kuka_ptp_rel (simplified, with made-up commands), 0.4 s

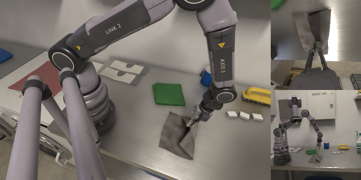R joints 37 54 102 1 34 -89, 334 -253 89, -13 11 -99, 76 -63 -17, 3. Camera 14 -426 569, 30 64 -71, 91 -42 0

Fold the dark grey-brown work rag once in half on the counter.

PTP_REL {A1 -0.61, A2 0.29, A3 10.56, A4 -0.12, A5 -9.25, A6 -0.14}
GRIP(4.7)
